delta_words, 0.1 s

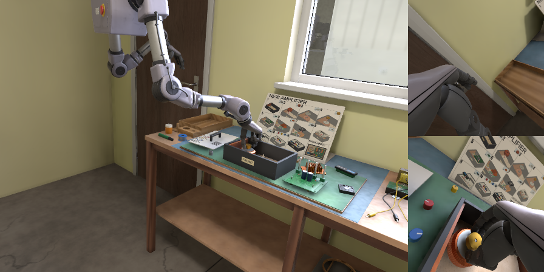R 238 461 1243, 0 100 -1, 79 1 62, 32, tips 14 23 124, 23 71 126, 5 70 125, -11 40 66, -27 37 59. L -173 182 1816, 0 100 0, -83 0 -56, 96, tips 15 12 123, 26 -105 124, 5 -106 125, -16 -106 122, -40 -102 103. Base. Camera 536, 2 32 95, 100 -7 0

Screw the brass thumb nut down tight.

R up 1 tipaway 1 ccw 27 tipleft 1 open 1t500500500i500500500m500499500r500500500l500500500 L right 0t500500500i500500500m500500500 B500500500
